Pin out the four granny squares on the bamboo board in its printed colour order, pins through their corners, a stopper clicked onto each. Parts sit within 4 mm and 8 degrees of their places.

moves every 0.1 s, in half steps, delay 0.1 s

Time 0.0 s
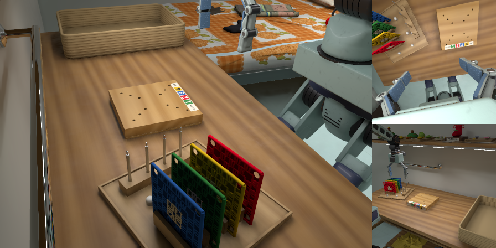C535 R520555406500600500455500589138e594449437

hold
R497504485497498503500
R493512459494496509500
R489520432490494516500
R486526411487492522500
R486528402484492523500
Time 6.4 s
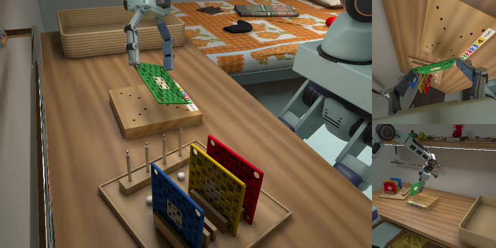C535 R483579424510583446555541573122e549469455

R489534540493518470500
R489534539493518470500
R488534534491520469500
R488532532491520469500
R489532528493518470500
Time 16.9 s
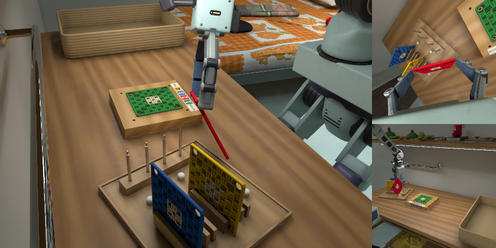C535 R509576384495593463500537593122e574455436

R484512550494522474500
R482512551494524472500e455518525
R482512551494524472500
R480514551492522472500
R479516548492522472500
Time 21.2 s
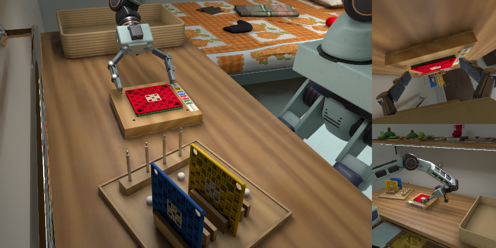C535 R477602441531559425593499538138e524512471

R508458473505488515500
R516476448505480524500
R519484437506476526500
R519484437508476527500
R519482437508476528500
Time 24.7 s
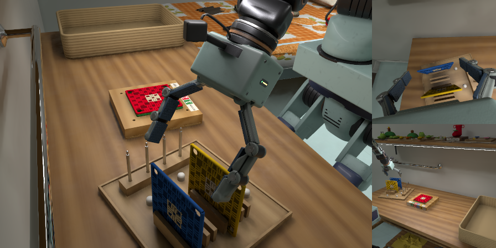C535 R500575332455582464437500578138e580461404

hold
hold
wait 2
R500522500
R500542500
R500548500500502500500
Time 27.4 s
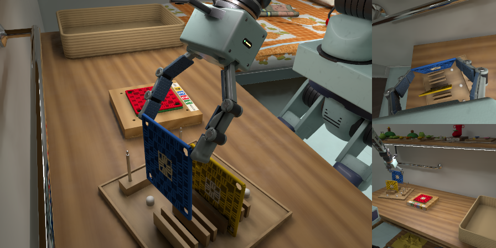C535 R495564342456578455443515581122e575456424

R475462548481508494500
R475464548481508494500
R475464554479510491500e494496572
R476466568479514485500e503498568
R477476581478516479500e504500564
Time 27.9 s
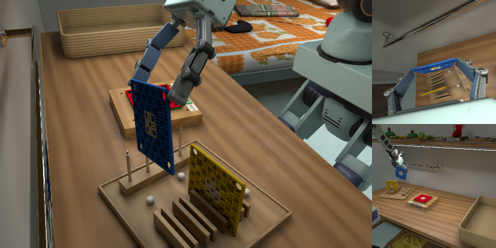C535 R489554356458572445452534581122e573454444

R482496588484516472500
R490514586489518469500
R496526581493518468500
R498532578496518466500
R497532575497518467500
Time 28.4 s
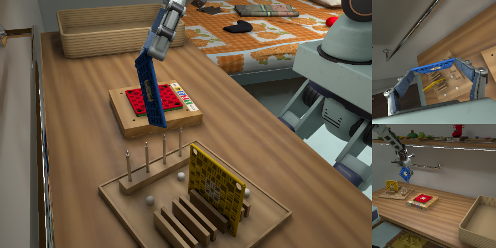C535 R486555376467574442475553581122e574455451

R498530571497516467500
R498532569497516467500
R496532569497518467500
R495532565497518469500
R494530562497516469500
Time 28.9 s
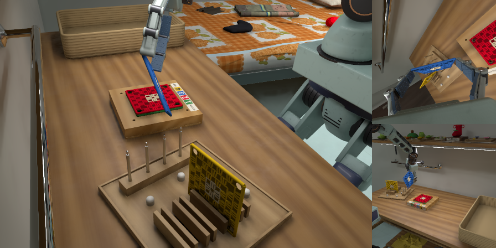C535 R486564397484580443510559580122e566459457

R494532560496516466500
R495532558496518466500
R496532554495518468500
R494530552495516468500
R493530550496516466500
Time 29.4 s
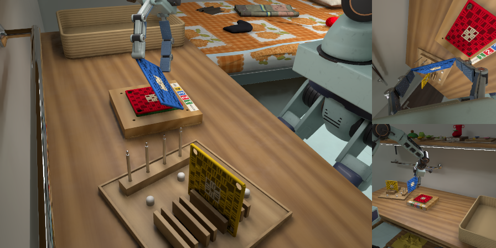C535 R484573413500580441541554573122e555467463

R493532548497516467500
R492532545497516469500
R492530543495518468500e460548532
R491530541495518468500e463554537
R491530541495518468500
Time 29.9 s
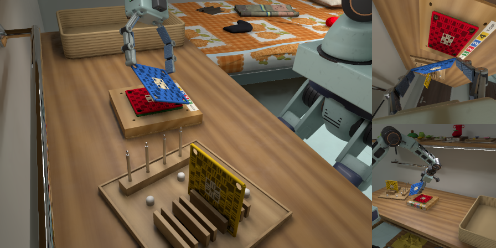C535 R482581425513576437565541564122e545477468

R491532539495518468500
R490532535495516468500
R490532535496516466500
R489532530495518468500
R489530528495518468500
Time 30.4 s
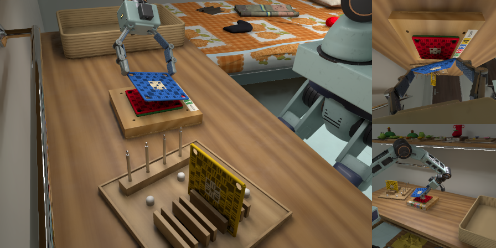C535 R479590436526566430586517549122e533497476

R490526526497516470500
R491524522497512477500
R494518515497508485500
R499508506498504491500
hold
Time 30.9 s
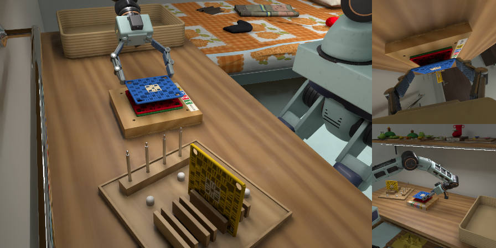C535 R477596442532558425593499538122e528510478

hold
hold
hold
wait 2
R498512500502500500500
R499524498505500503500
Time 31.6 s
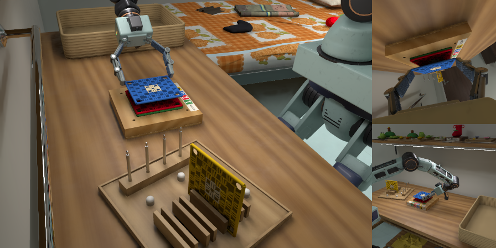C535 R477596442532557425593498538122e528511478

R499524496
R500516498
R500508502
R500504502500502500515
hold
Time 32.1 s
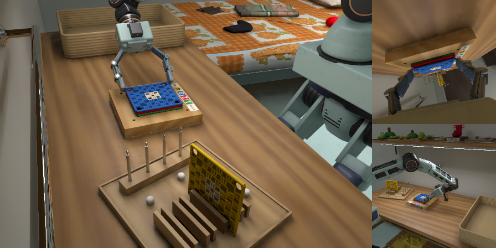C535 R477601441531559426593499538122e528511478

R500500500
hold
hold
hold
R500476498501496502500
R504454493503494507500
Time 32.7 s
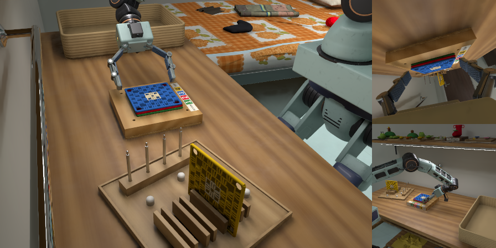C535 R477601441530559426593499537138e528511478

R513458468505488515500
R526480442507480522500
R529488429508476527500
R530486425508474528500
R530488431508476528500
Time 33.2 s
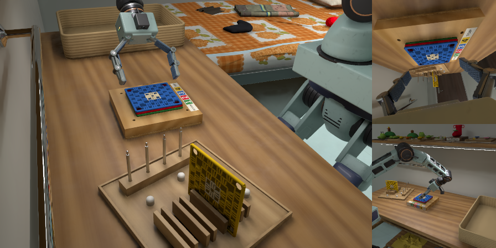C535 R482592428530569434584513552138e534491468

R528488431508476527500
R528488433506476526500
R528488433506476528500
R527488434508476528500e534452469
R527486436508476528500
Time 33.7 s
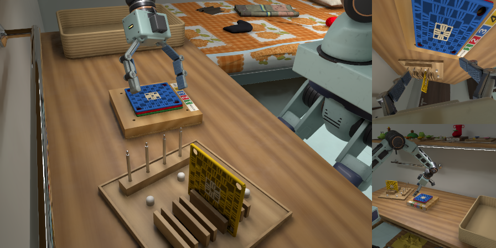C535 R490589410524580445564529571138e542477458

R525488436508476528500
R524488440508476527500
R524488440506476526500
R524488442506478528500
R524488442508478528500
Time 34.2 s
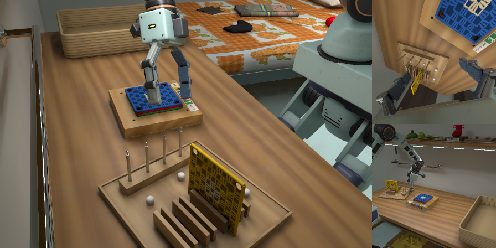C535 R497586393512589455537538585138e552467449

R523488444508476527500
R523488444506476528500
R521488445506476528500
R521488445508476528500
R521488445508476528500
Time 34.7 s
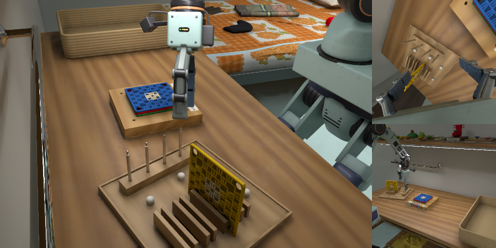C535 R503583378497593463506537593137e562460440

R522488450506478528500
R522488450506478528500
R519490451508476527500
R518490451508476527500
R519490453506478528500
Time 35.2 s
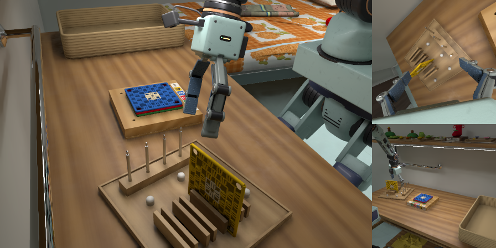C535 R508580365482592467478529593138e569457432

R519488455506478528500
R519488455508476528500
R517490455508476528500
R517490455508476528500
R516490458508478527500
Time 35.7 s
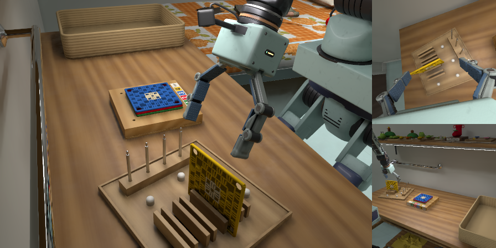C535 R514577351463587466449512585137e582455420

R514490466505482522500
R510494474504486517500
R505496487
hold
R500500502500500500500
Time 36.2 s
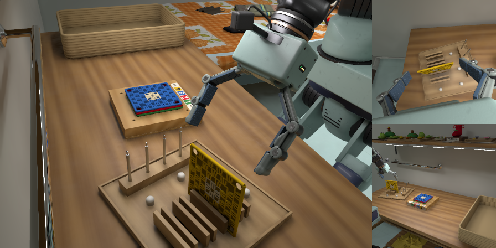C535 R516575344455582465438500578137e590455413

hold
hold
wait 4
R498520500
R498540500
R500548500
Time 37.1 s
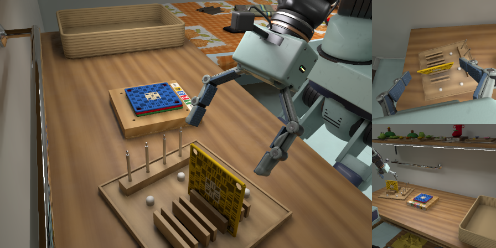C535 R516578345455582465438500578137e590456409

R500540500500498502500
R500524500
hold
hold
hold
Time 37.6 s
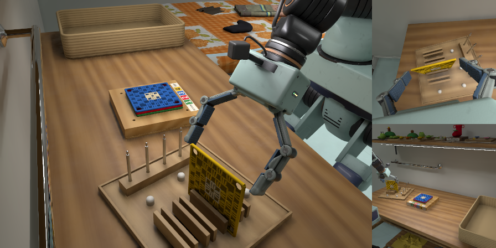C535 R516585344455582464437500578138e591459403

R500500500500500500478
hold
hold
hold
hold
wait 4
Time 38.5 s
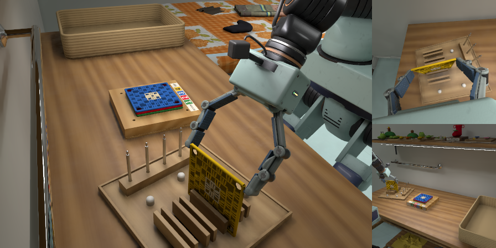C535 R516585344455582464437500578123e591459403

hold
R500496500
R500474500500500500490
R500452502500502498500
R496452507499504494500
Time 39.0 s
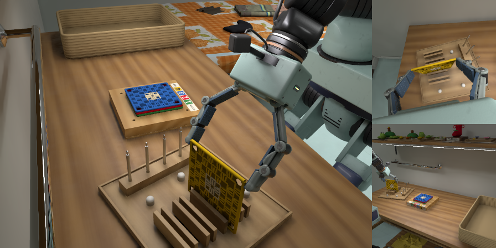C535 R516579345455582464438500578122e591456409

R491464514496508489500
R489470520495510487500
R489480530496512481500
R485492538496518474500
R484500542492520472500
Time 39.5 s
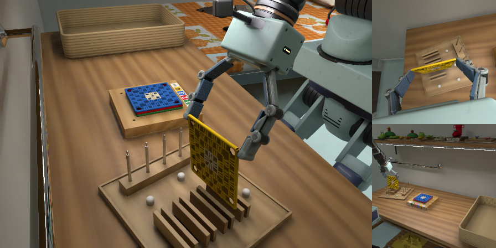C535 R513573352464587466448511585122e582454424

R489500547492520472500
R490500553492522472500
R494502554492524472500
R494502554492524472500
R493502556494524472500
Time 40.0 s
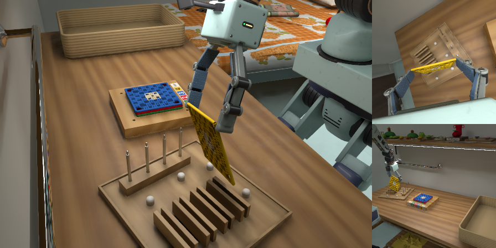C535 R511573364479592466470528591122e577454433

R493504556494522472500
R493506556494522472500
R491508557494522472500
R488508559494524472500
R485508556494524472500
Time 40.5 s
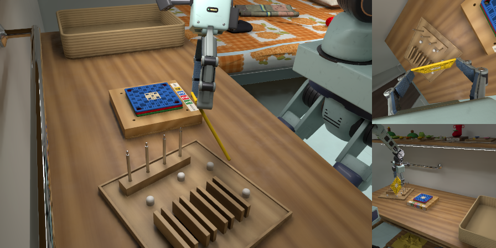C535 R509574379496593462499538593122e572455440

R485510556494524472500
R483512556494522474500
R483512558492522473500
R480514559492524472500
R476514558494524472500
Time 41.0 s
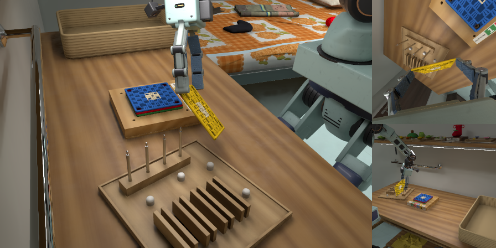C535 R505577395511589455530540587122e563459447

R475516556494522472500
R475516556494522472500
R475518556494524474500
R472518557494524474500
R470520559492524472500e453550543
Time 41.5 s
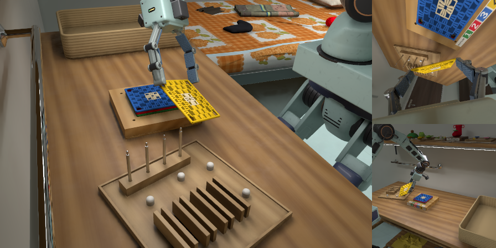C535 R497582411524580445560532573122e549470457

R466522558492524472500e453554545
R466522558494522474500
R464522557494522474500
R462524557494524474500
R462526557494524474500
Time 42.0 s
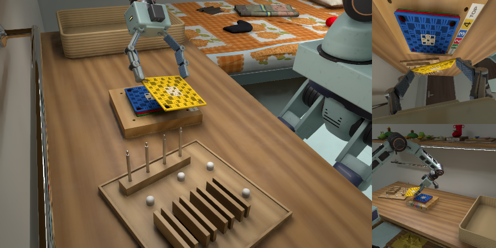C535 R487588427530569434582517555122e536487467

R460526557494524474500
R461526555493522476500
R467522546494518480500
R473518535495514485500
R484510517498508491500
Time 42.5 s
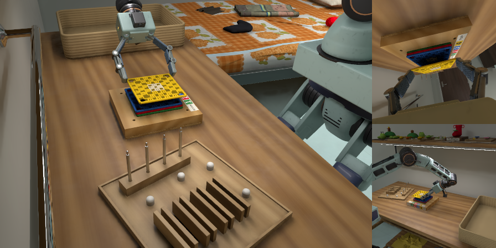C535 R478594441531559425592500539122e528507475

R495504505
hold
hold
hold
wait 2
R500512498
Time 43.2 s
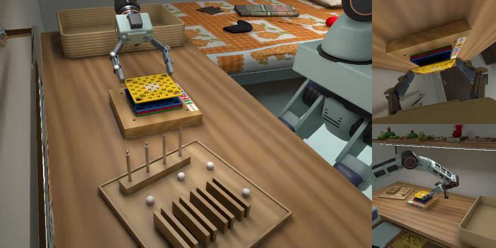C535 R477594441531558425593499538122e528508476

R500524498501500502500
R500524498
R500516500
R500508500
R500502500500500500515
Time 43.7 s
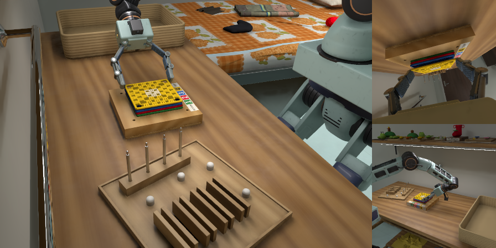C535 R477599441530559425593500538122e527510476

hold
hold
hold
hold
hold
R502476500
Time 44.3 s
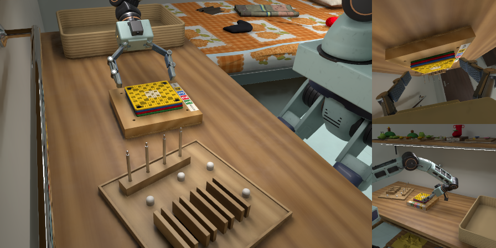C535 R477599441530559425593500538138e527510476

R506452493501496504460
R523450462503484513460
R539464431506476520460
R544472416507472522460
R542476424507472522460
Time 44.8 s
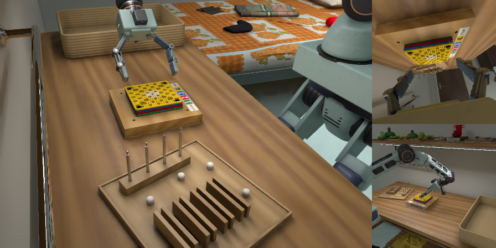C535 R483589431533564431587509549112e533492468

R539478427507470524460
R536478432507470524460
R530482439507472524460
R529484439507472524463
R525488444507472522500
